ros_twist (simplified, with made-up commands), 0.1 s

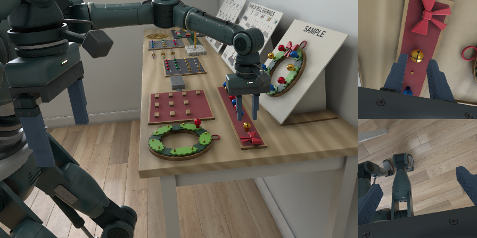R 281 -289 1044, 0 0 -100, 0 -100 0, 110. L 577 158 858, 1 1 -100, -99 -15 -1, 31. Base. Camera 503 -670 1253, -13 89 -43, 99 11 -7

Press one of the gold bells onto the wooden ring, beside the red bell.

right_twist: {linear: {x: 0.000, y: 0.000, z: 0.000}, angular: {x: 0.00, y: 0.00, z: 0.00}}
right_gripper: {position: 0.110}
left_twist: {linear: {x: 0.006, y: -0.001, z: -0.059}, angular: {x: 0.00, y: 0.00, z: 0.00}}
left_gripper: {position: 0.031}
cmd_vel: {linear: {x: 0.000, y: 0.000}, angular: {z: 0.00}}
